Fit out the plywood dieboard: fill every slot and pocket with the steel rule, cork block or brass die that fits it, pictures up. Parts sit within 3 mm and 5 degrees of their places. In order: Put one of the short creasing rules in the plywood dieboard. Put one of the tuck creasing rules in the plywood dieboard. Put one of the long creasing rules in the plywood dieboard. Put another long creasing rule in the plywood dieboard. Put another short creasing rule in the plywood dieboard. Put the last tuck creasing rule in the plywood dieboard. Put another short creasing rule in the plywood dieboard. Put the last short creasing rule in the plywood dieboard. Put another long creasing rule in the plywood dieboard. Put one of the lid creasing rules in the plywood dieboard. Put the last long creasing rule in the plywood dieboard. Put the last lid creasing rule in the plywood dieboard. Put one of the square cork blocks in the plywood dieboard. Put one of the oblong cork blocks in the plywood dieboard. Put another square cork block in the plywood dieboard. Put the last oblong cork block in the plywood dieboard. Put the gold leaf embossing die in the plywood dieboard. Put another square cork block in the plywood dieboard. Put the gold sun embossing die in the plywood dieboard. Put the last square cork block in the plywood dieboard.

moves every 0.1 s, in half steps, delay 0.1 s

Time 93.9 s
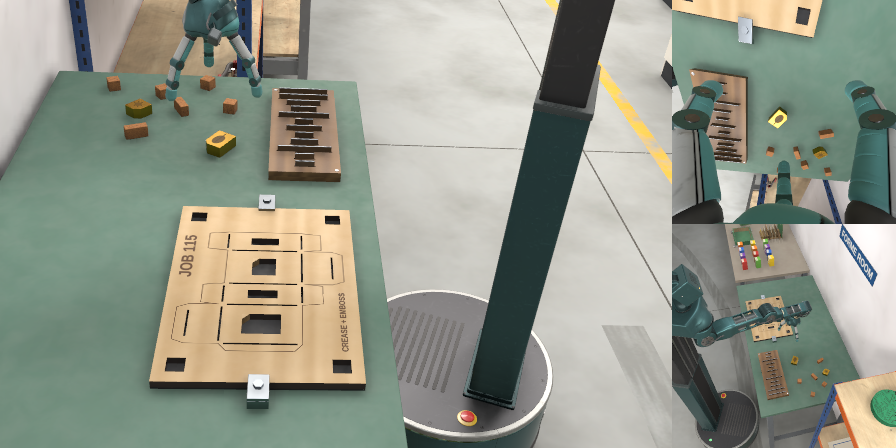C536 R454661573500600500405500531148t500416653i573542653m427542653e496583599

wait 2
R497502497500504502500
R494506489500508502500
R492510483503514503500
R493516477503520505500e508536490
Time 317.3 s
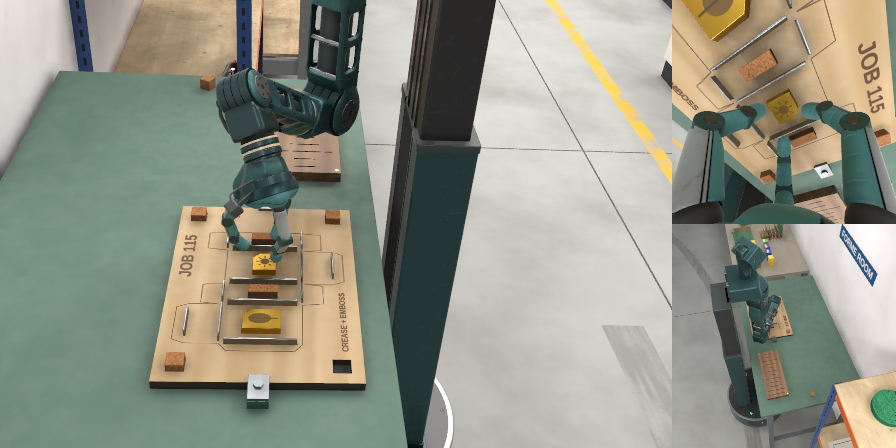C536 R482696506500600500445500583046t500469652i527516652m473516653e506668570

R466488569500526500500t500507498i491495497m509495497
R453494592500538500500t500502500i498499499m503498499
R446498608500548500500t500506498i492496497m508495497
R447500614500556500500t500498502i503502502m496502502
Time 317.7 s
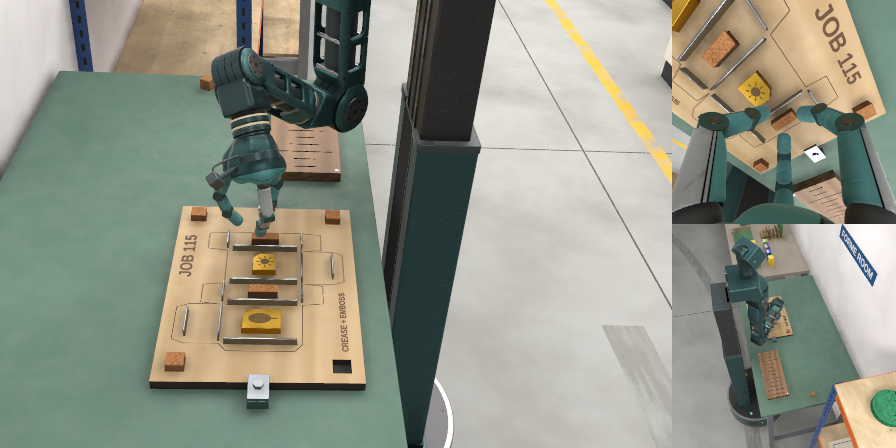C536 R476694519500600500460501592034t500473651i522512651m479512651e511668575

R449500612502560502500t500498501
R450500609504562501500m494503502
R452500609502564502500
R455502610502566502500
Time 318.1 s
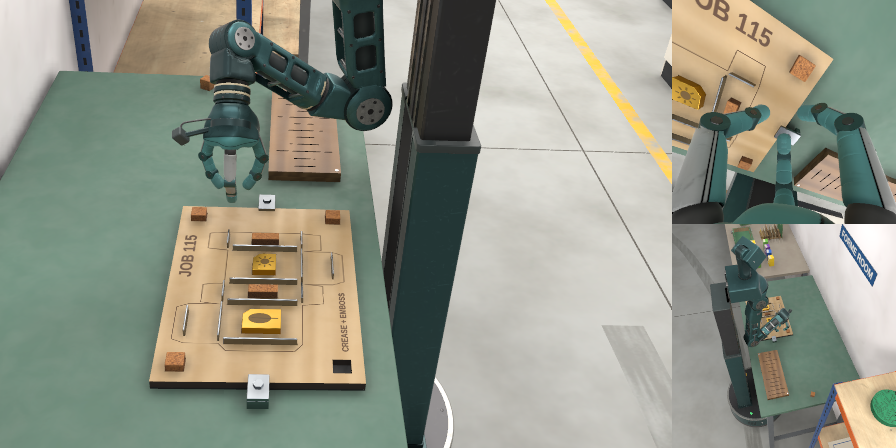C536 R465693542501600499502501600039t500472652i524514652m476514653e521667574

R455502612502568502500
R454500617502568500500
R455500622504566499500
R457502628504564499500
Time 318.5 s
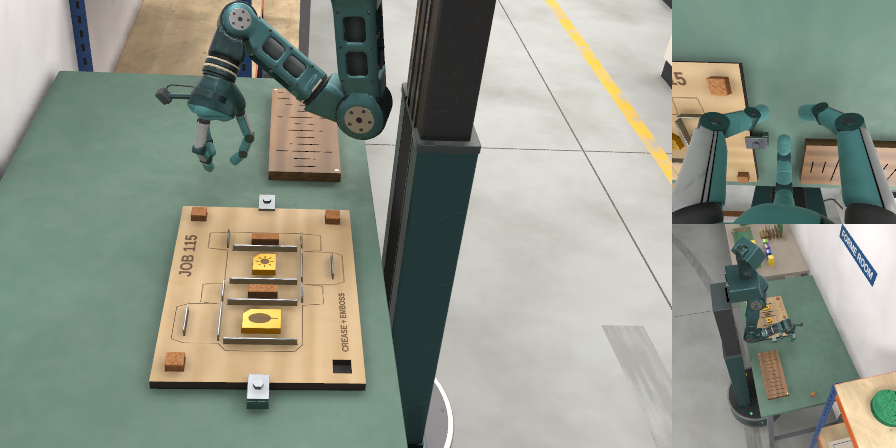C536 R455693565500600498549501587040t500471652i524514653m475514653e520667566

R457502632502560502500
R460500636502554502500
R463500639504550499500
R467500640502544500500
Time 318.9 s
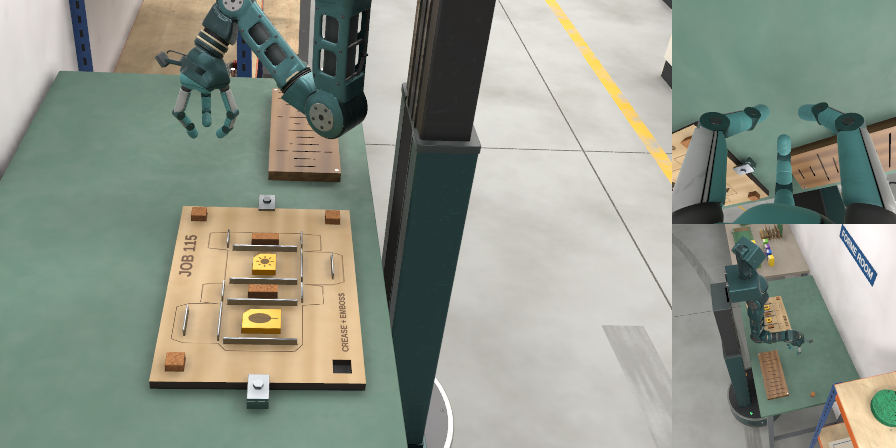C536 R447694593500600499581501559040t500471652i524514653m475514653e507668569

R470500642502540500500
R472498641502534500500
R476500642504530499500
R480502642504528501500
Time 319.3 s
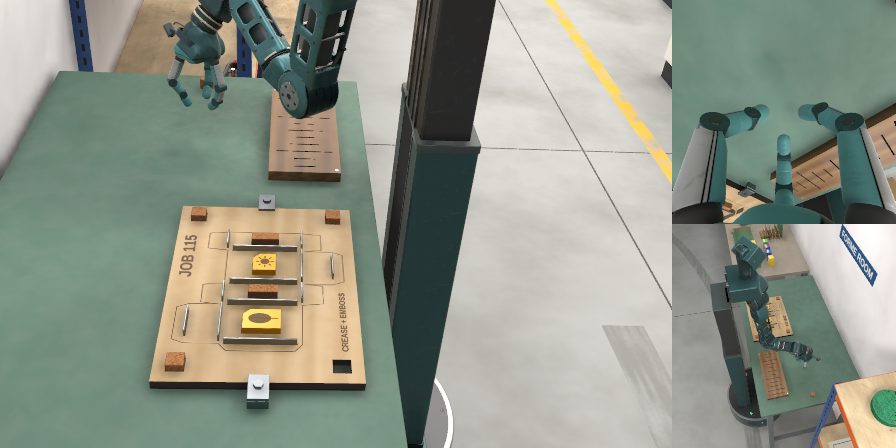C536 R440694622500600499595500533040t500471652i524514653m475514653e494666584

R483506639502526502500
R488510634502522502500
R490514623502518500500
R493516600502514500500
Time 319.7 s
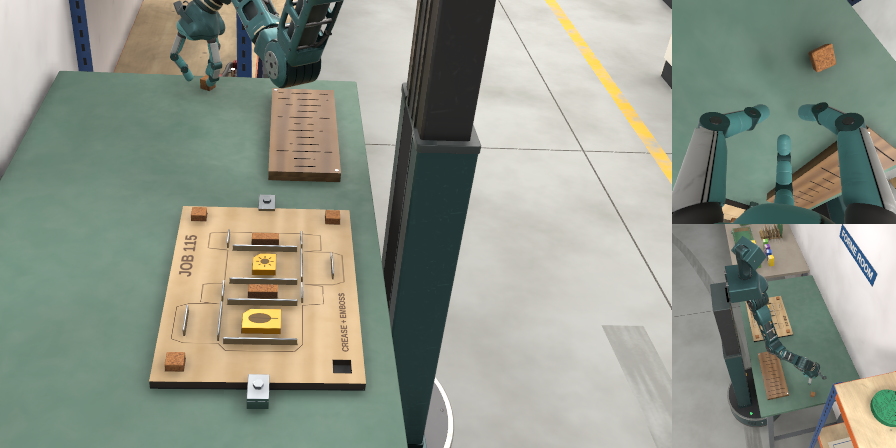C536 R437695654500600499599500513040t500471652i524514653m475514653e486658605

R496514575502508500500
R498512546502504502500
R498508521502502502500
R499504506
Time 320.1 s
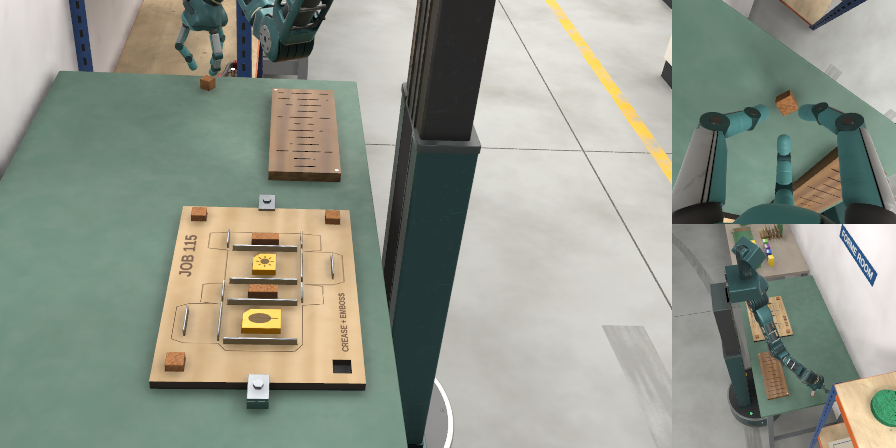C536 R436698668500600499600500507040t500471652i524514653m475514653e484654612

hold
hold
hold
R498512500
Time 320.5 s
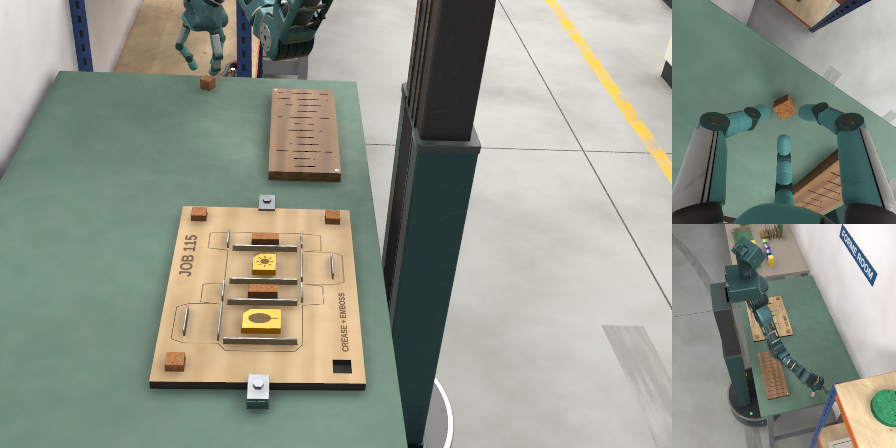C536 R436699668500600500600500507040t500471652i524514653m475514653e484654612

R498524500
R500532500
R500530500502502500500t500503500i497499500m502499500
R500524498t500505500i496497500m504497500
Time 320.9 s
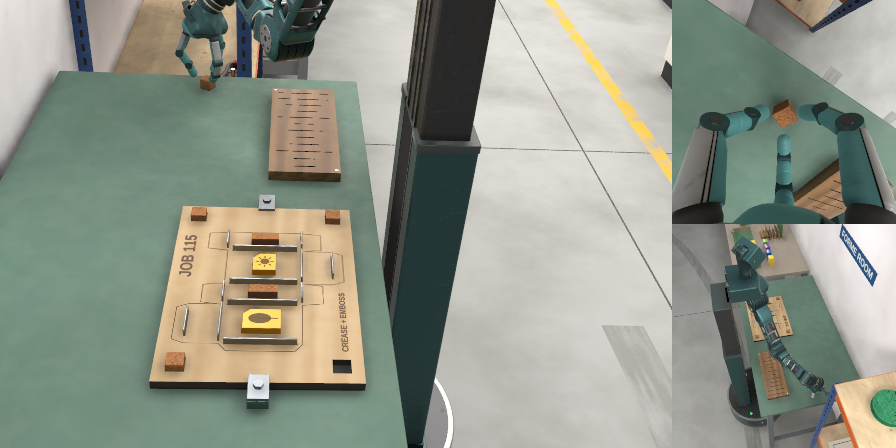C536 R436704668500600500600500507040t500471652i524514653m475514653e484654612

R500516498500500500500t500505500
R500510500t500505500i495497500m504497500
Rt500505500i495497500m504497500
R500500500t500505500m501500500
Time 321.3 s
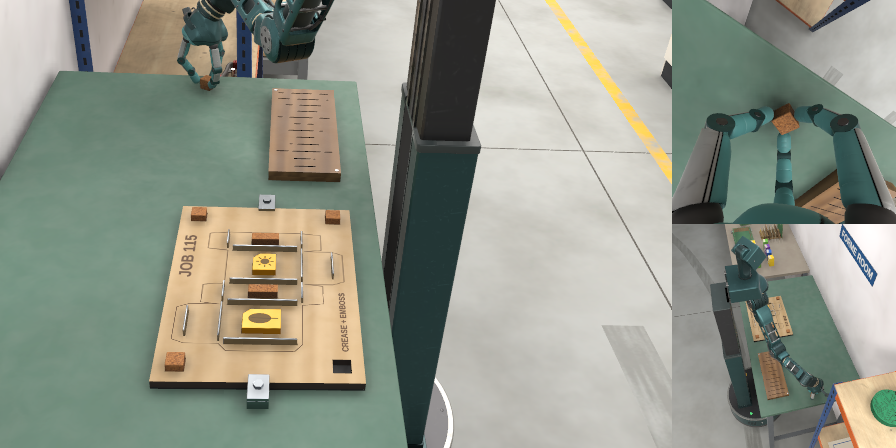C536 R436707668500600500600500506029t500478653i519511653m479512653e484655611

Rt500502499i498499499m503498499
Rt500505497i493496496m509495496
Rt500507496i490494494m512493494
Ri490495495m511494495
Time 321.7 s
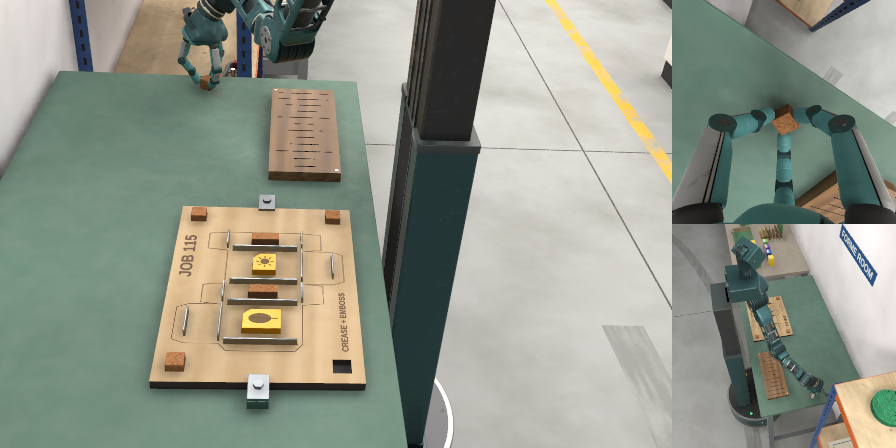C536 R436707668500600500600500506025t500478652i516509651m480511652e484655611

Rt500508497i494497497
R500498500i496498499
R500490500
R500478500m509494496
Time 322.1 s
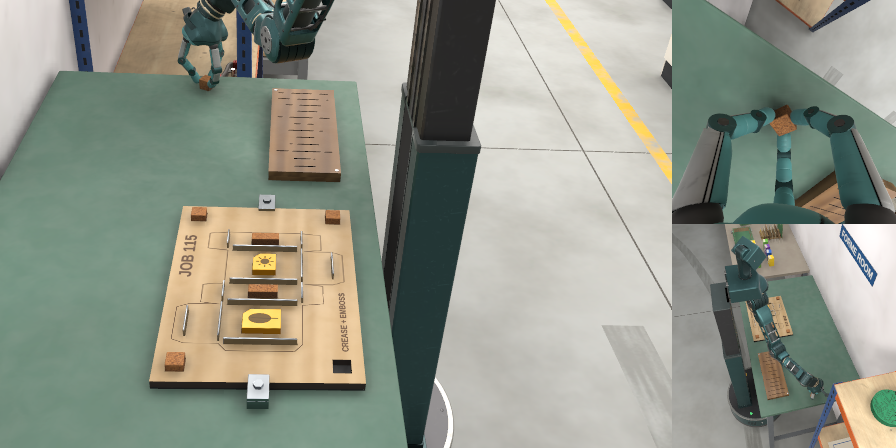C536 R436706668500600500600500506024t500479652i516509651m481511652e484655611

R500464500
R500456498
R498458492i495497498m509493496
R496466482500498500500m509493496
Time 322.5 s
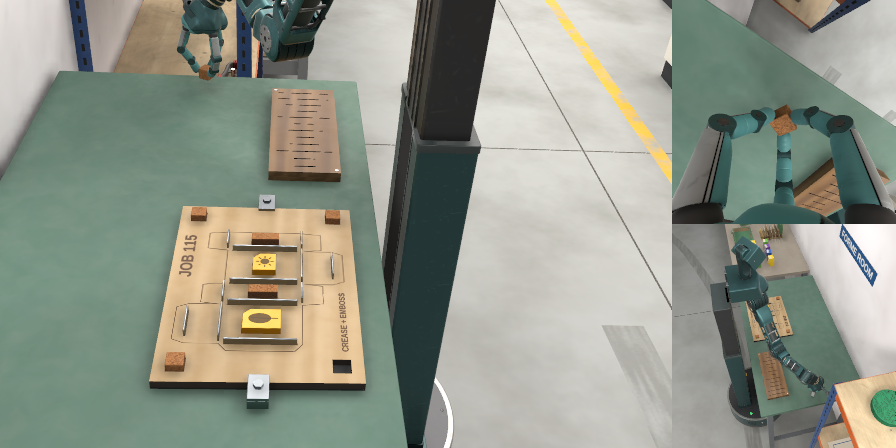C536 R436698668500600500600500506024t500479652i515509651m481511652e484654612

R490474455500494500500m509493496
R481482424500490500500i496497498m509493496
R478490392500484500500i495497498m510492495
R478496372500482498500t500510496i494496497m511491494
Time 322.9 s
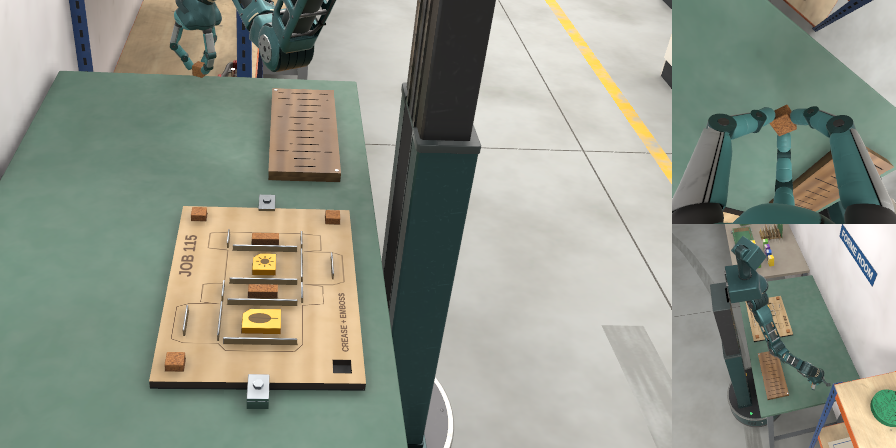C536 R433694657500600501599500512024t500479652i515509651m481511652e484657607

R482500361498478498500i492495496m512490493
R485500358498476500500t500511495m513490493
R493500358498474500500m512489493
R497500357498472500500m512489493
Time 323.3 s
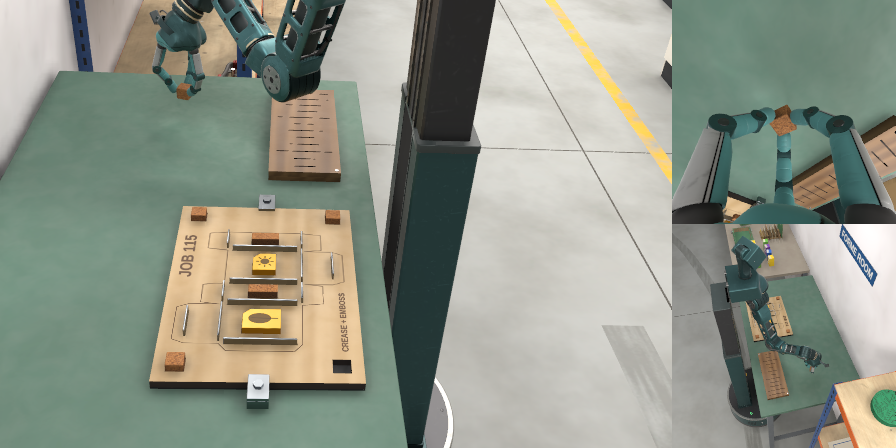C536 R430693623500600501595500530024t500479652i515509651m481511652e489665587

R504502358498468500500m512489493
R507502357498464500500m512489493
R512500358498462500500m512489493
R518500359498460498500m512489493
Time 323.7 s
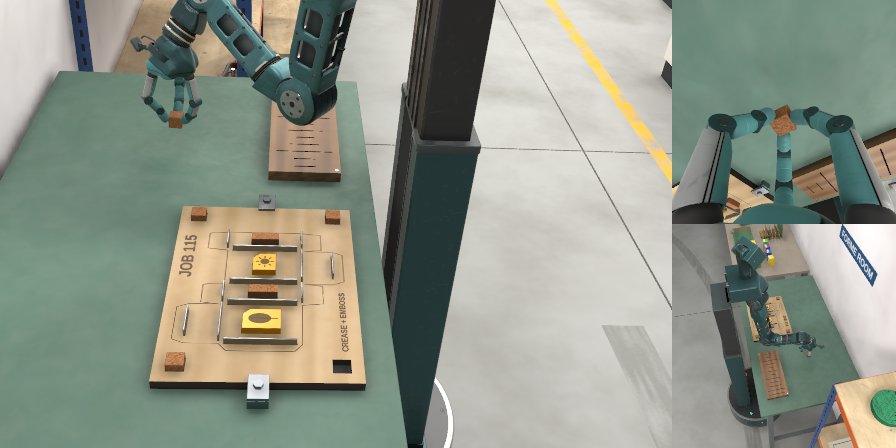C536 R432693593500600501585500553023t500479652i515509651m481511652e498668574

R522502360498456498500i493495496m512488493
R527502361498454500500m512488493
R531500362498452500500i493496497m512488493
R536500365498450500500t499511495m512488493
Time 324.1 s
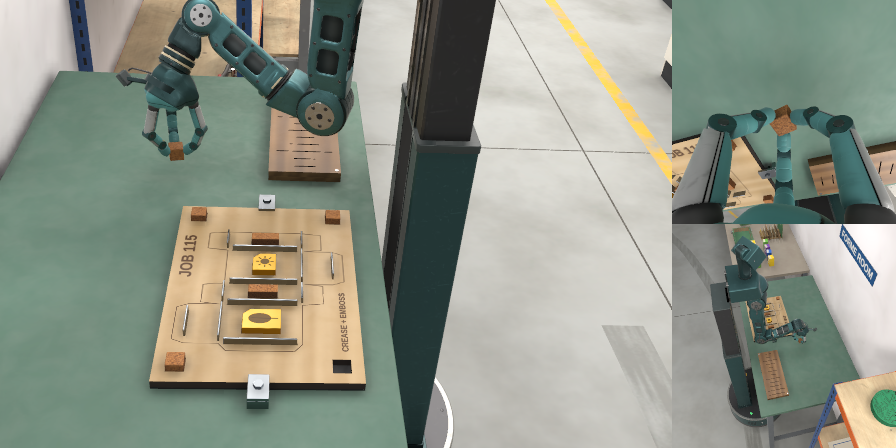C536 R438693563500600501563499578023t500479652i515509651m481511652e506668570

R540502366498448498500i494496497m512488493
R545500367498448498500t499511495i494496497m512488493
R549500370498450498500t499511495i494496497m512488493
R552500372496450501500t499511495i494496497m512488493
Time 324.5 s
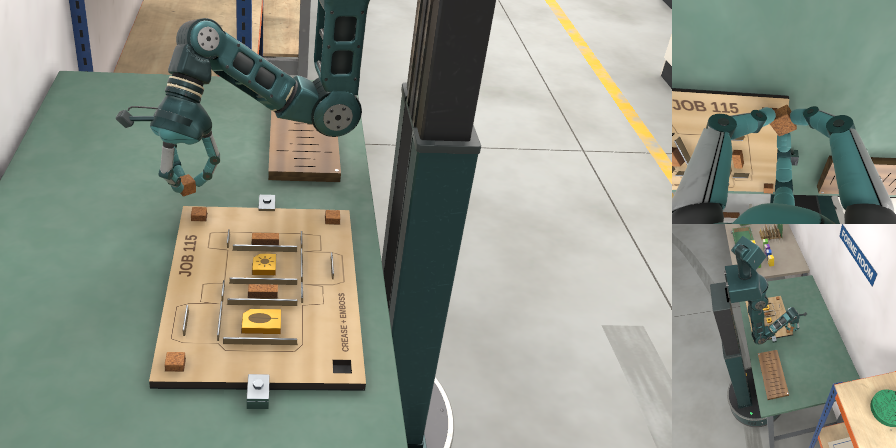C536 R448693536500600502530499595024t500479652i515509651m481511652e507668570

R558502373496452501500t499511495i494496497m512488493
R562502372498454498500t499511495m512487492
R567500375498456498500t499511495i494496497m512487492
R571500376498458498500i495496498m512487493
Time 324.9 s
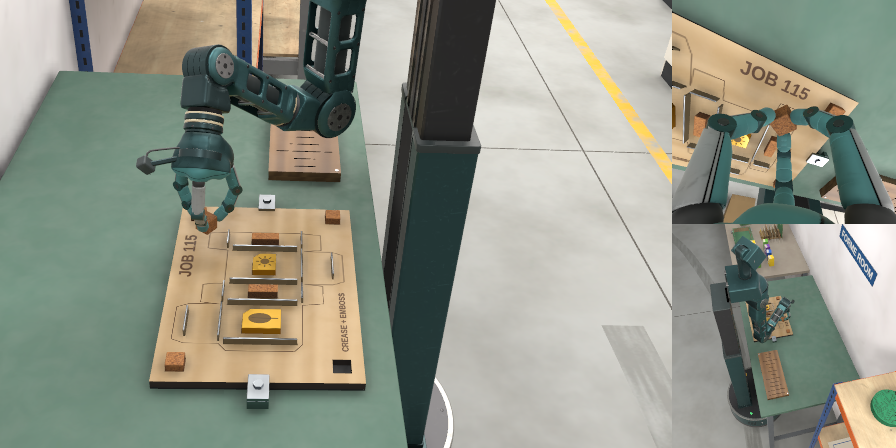C536 R461693510499600501496499600023t500479652i515509651m481511652e502668566

R578500378498462498500t499511495m511488493
R582500380498464498500t499511495m511488493
R587500383498466498500t499511495i495496497m511487493
R590500386498470498500t499511495i495496497m511487493
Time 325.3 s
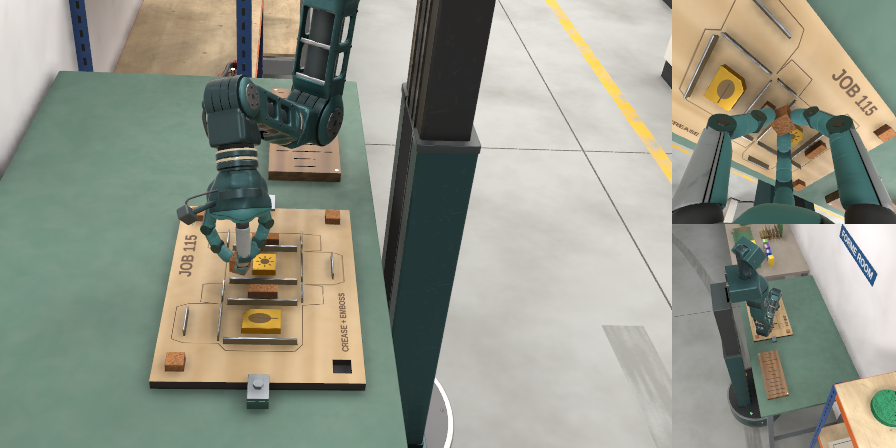C536 R476694488499600501473499596024t500479652i515509652m481511652e499667558

R594502389498474498500t499511495m511487493
R600504394498476498500t499511495i495496498m511487493
R599506402498478498500t499511495i495497498m511487493
R597508411498480498500t499511495i496497498m511487493
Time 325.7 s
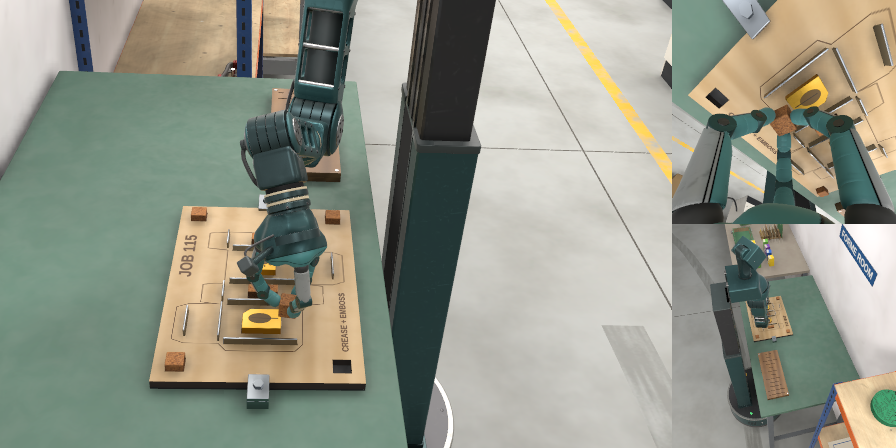C536 R497694466499600501455499589024t500479652i515509651m481511652e500664543

R580508427498486498500t499511495i496497498m511487493
R562508445498490498500t499511495i496497498m511487493
R538508467498494498500t499511495i496497498m511487493
R517506484t499511495i496497498m511487493
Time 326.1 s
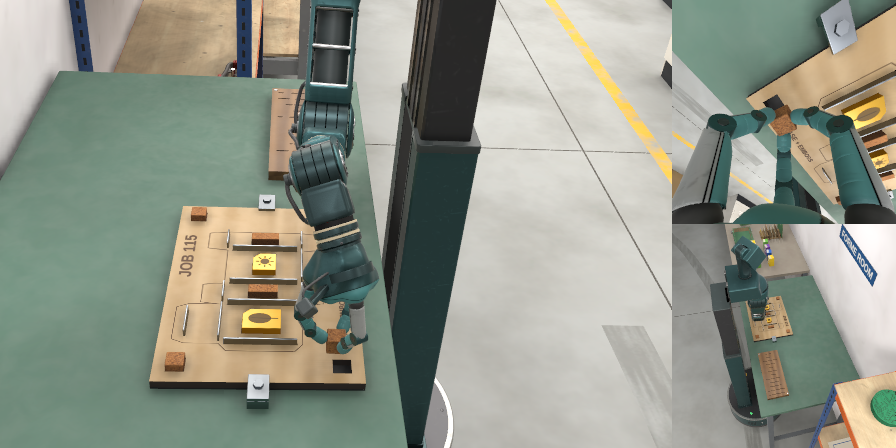C536 R513696452500600500446500584024t500479652i515509651m481511652e505658530

R505502495t499511495i496497498m511487493
Rt499511495i496497498m511487493
Rt499511495i496497498m511487493
Rt499511495i496497498m511487493
R500502500500498500500t499511495i496497498m511487493
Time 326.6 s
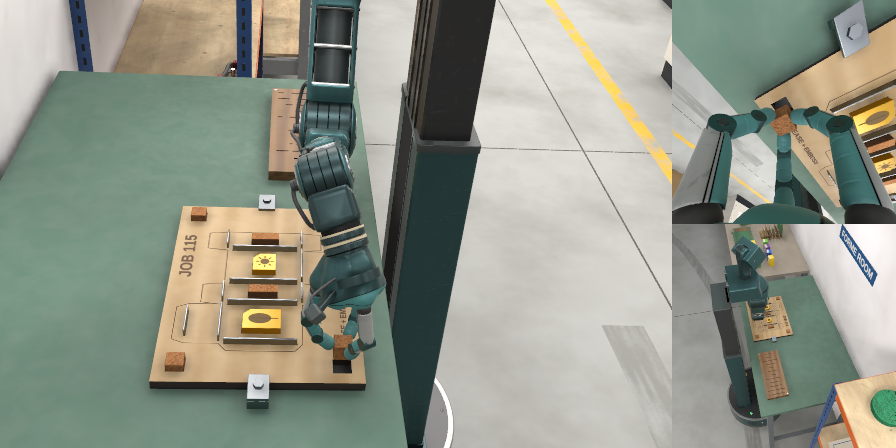C536 R514697451500600500446500584024t500479652i515509651m481511652e505658530

R500512500500498498500t499511495i496497498m511487493
R500524500501498496500t499511495i496497498m511487493
R500528500501498496500t499511495i496496498m511487493
R500524500t499511495i496496498m511487493
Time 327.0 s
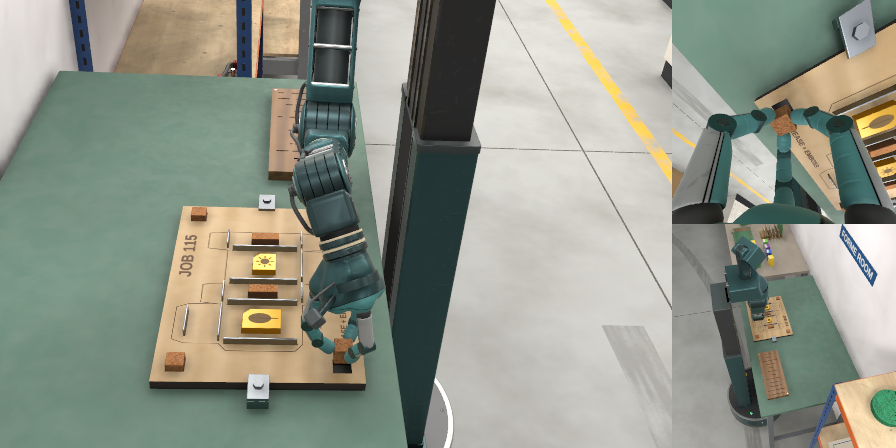C536 R514700451502600500445501583024t500479652i515509651m481511652e505658530

R500522500t499511495i496496498m511487493
R500520502t499511495i496496498m511487493
R500516502t499511495i496496498m511487493
R500512500t499511495i496496498m511487493
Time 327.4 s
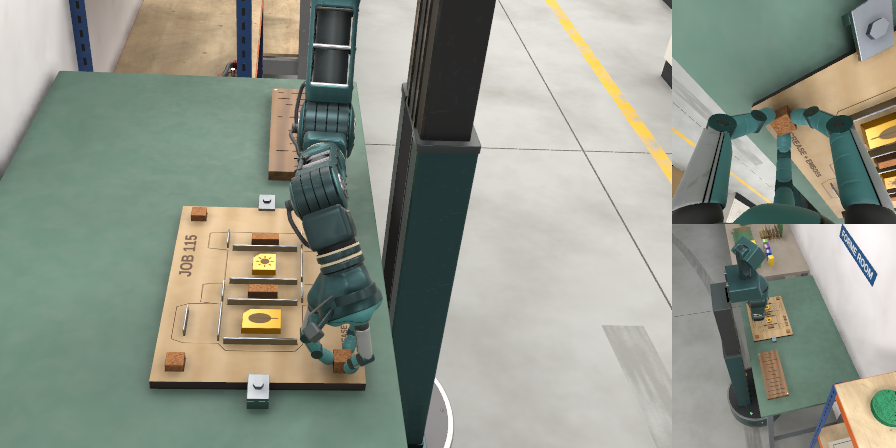C536 R514705451503600500444501583024t500479652i515509651m481511652e505659531

Rt499511495i496496498m511487493
R500502500t499511495i496496498m511487493
Rt499511495i496496498m511487493
Rt499511495i496496498m511487493
Rt499508496i497497498m509491495
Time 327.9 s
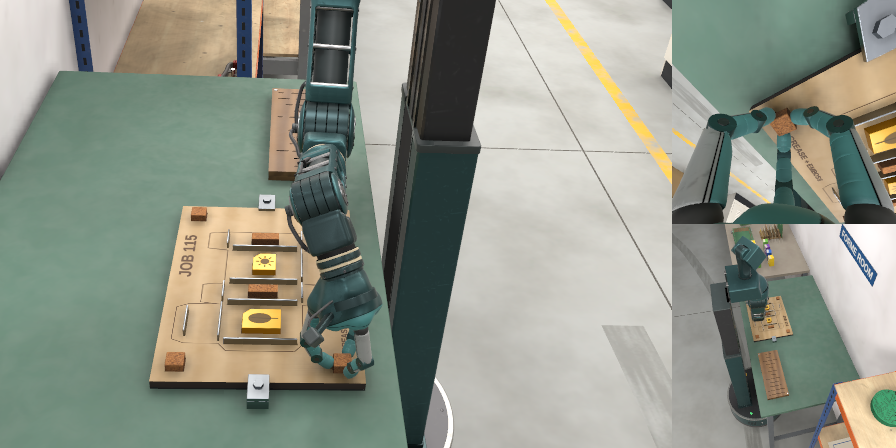C536 R514706451503600500444501583024t500479652i515509651m481511652e505659531

Rt500503499i499499500m503497499
R500498500t500499500i501500500m499500500
Rt500499500i501501500m499501500
Rt500498500i502501500m499501500
Rt500498500i503501500m498501500
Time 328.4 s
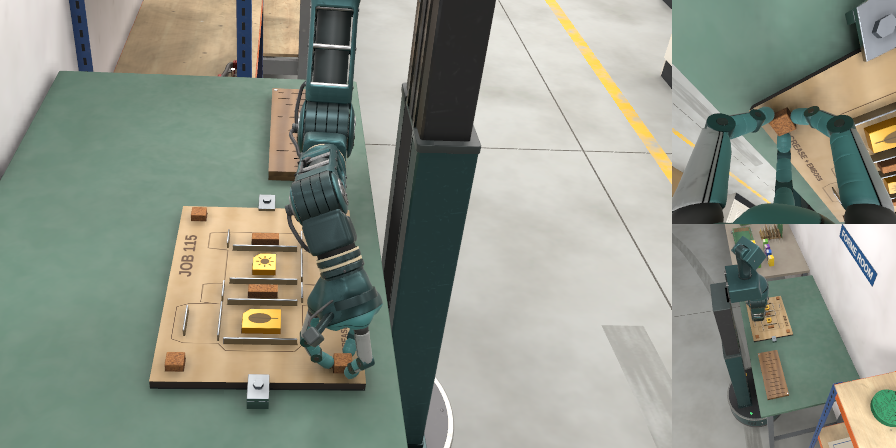C536 R514706451503600500444501583027t500477652i516509652m479512652e505659531

Rt500496500i504502500m497502500
Rt500497500
Ri505503501m499501500
hold
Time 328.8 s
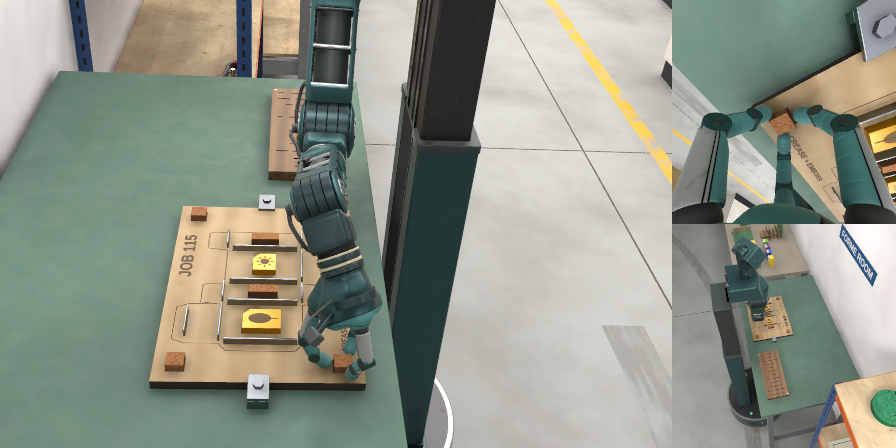C536 R514706451503600500444501583034t500473652i520511652m477513652e505659531

Rt500499500
Ri502501500
R500498500
R500488500
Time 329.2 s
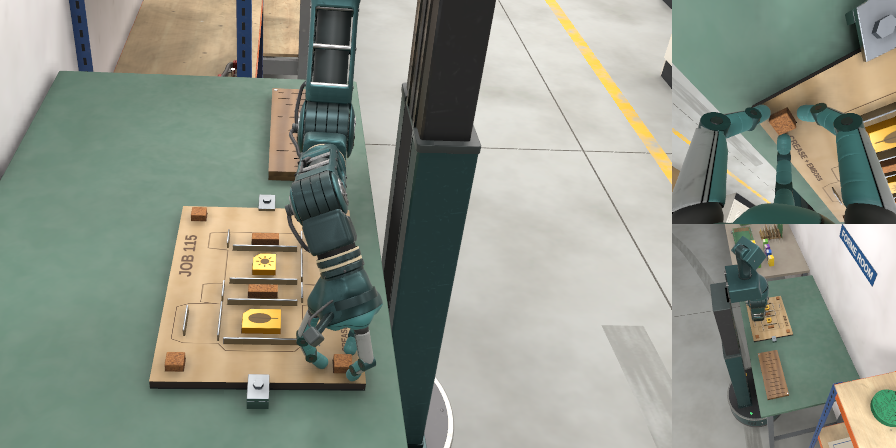C536 R514706451503600500444501583038t500472652i523514652m476514652e505659531

R500478500
R500464500499500504500
R500456502t500497500i503502500m497502500
R497464503501498504500t500491500i508504500m492505500
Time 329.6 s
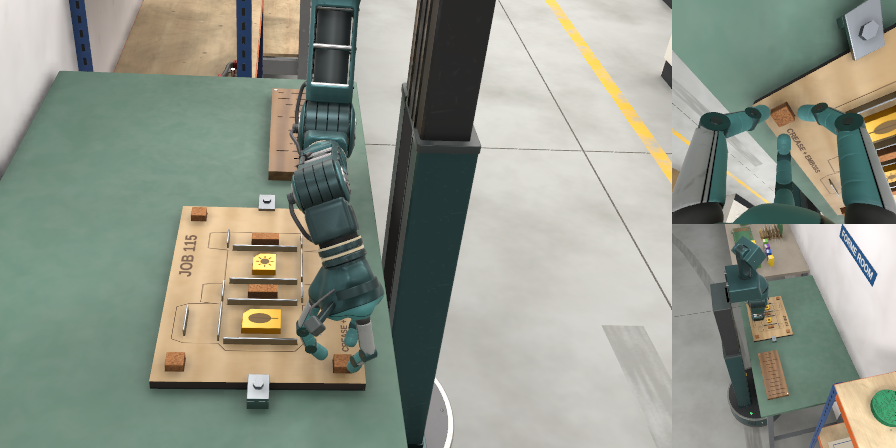C536 R514699451501600499445501583039t500472652i524514652m476514652e505658530

R487476507t500486500i512507500m488507500
R469468517500494500500t500483500i515509500m485509500
R451450529500490500500t500483500i516509500m484509500
R439432540500486500500t500483500i516509500m484509500
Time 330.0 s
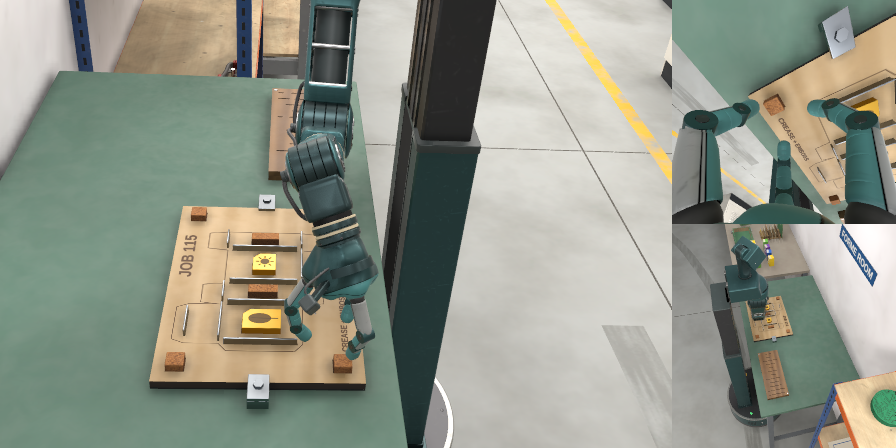C536 R510693454500600499442500581070t500456652i537521652m463521653e504658530

R435426547502486500500t500482500i516509500m484510500
R442432543502488500500t500482500i516509500m483510500
R454446535502490500500t500483500i516510500m483510500
R472466521502492500500t500484500i516509499m484509499
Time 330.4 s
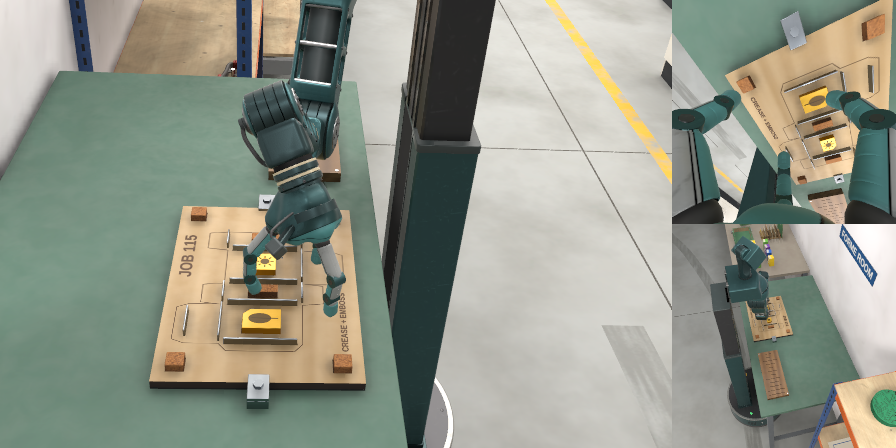C536 R497678463500600499435501576115t500433653i556533653m443533653e498658530

R488484509t500488500i514508499m487508499
R497494503t500492500
R498498502500500502500t500493500
Rt500497500
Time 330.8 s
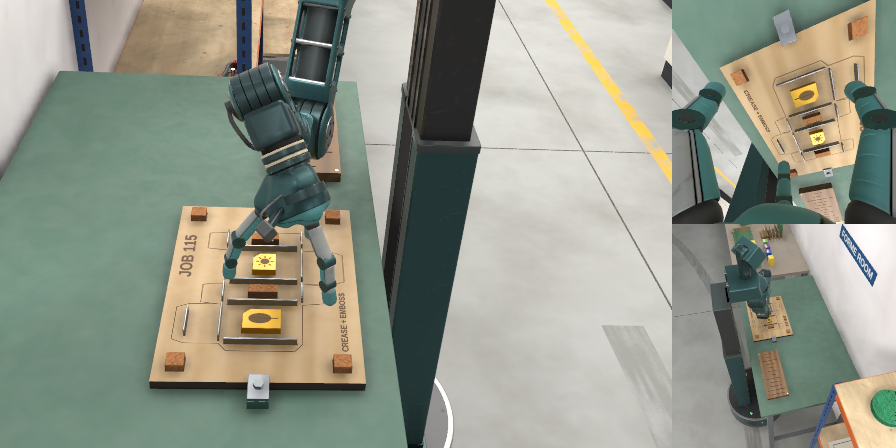C536 R494675465500600500433500574148t500417653i573542652m427542652e495657529

R500500500500500500500
hold
hold
hold
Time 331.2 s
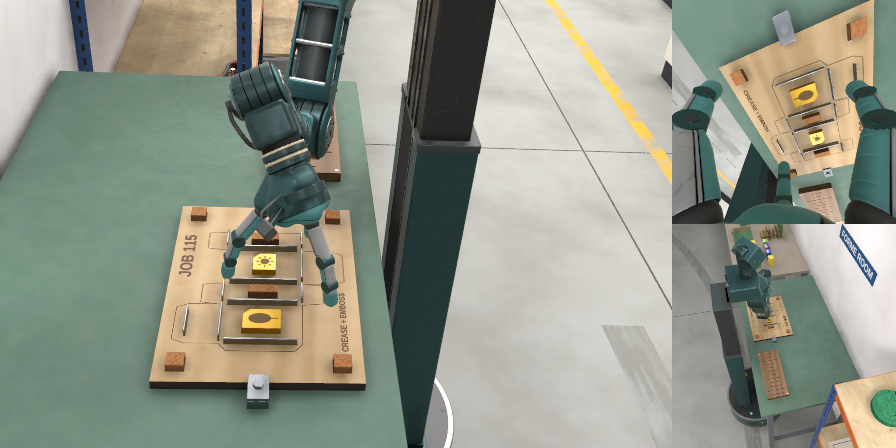C536 R494675465500600500433500574148t500416653i573542652m427542652e495657529

hold
hold
hold
hold
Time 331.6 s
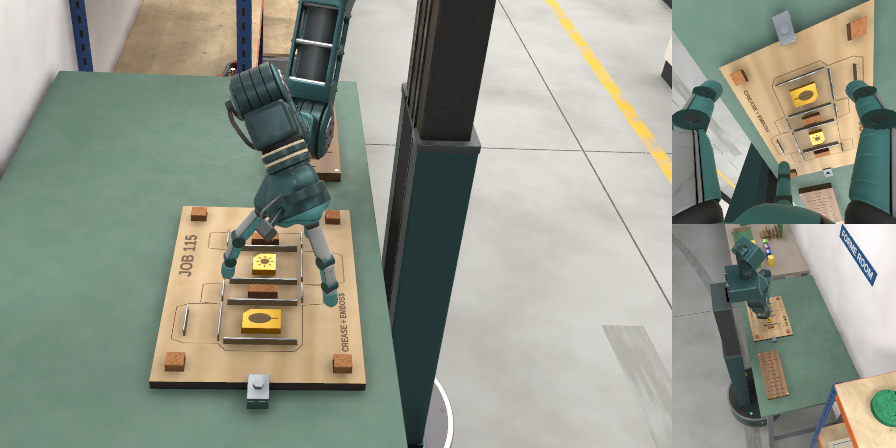C536 R494675465500600500433500574148t500416653i573542652m427542652e495657529

hold
hold
hold
hold
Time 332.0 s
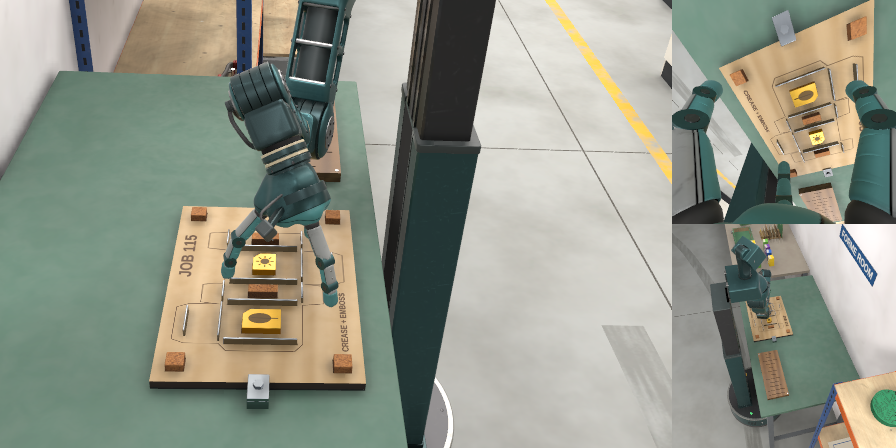C536 R494675465500600500433500574148t500416653i573542652m427542652e495657529

done
